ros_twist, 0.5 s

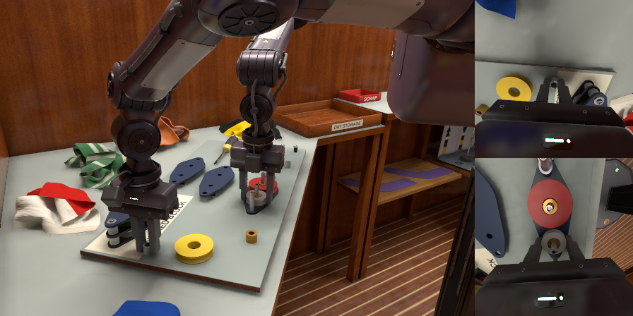R 389 33 36, 0 0 -100, -100 0 0, 47. L 531 268 32, 0 0 -100, 100 0 0, 17. Base. Camera 223 736 416, 27 -89 -37, -96 -29 0

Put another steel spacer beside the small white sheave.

right_twist: {linear: {x: -0.001, y: -0.001, z: -0.002}, angular: {x: 0.00, y: 0.00, z: 0.00}}
right_gripper: {position: 0.057}
left_twist: {linear: {x: 0.000, y: 0.000, z: 0.000}, angular: {x: 0.00, y: 0.00, z: 0.00}}
left_gripper: {position: 0.008}
cmd_vel: {linear: {x: 0.000, y: 0.000}, angular: {z: 0.000}}
